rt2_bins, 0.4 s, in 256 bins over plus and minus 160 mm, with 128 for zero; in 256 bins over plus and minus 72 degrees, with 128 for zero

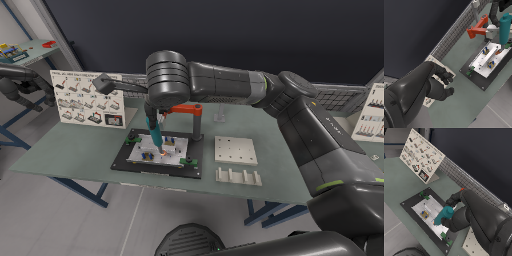R 395 64 312, 0 23 -97, 100 9 2, 26, tips 16 27 124, 23 67 125, 7 69 125, -10 43 56, -22 42 51. L 452 358 371, 0 0 -100, -82 57 0, 12, tips 15 -33 125, 24 -60 126, 6 -61 125, -10 -40 66, -22 -39 60. Base. Head -9 47. Camera 72 -10 616, 67 -11 -73, -15 -99 0

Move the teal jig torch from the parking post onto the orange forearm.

0 127 128 123 128 128 128 226 128 128 128 128 128 128 128 128 128 128 128 128 128 128 128 128 128 128 128 128 128 222 128 128 128 128 128 128 128 128 128 128 128 128 128 128 128 128 128 128 128 128
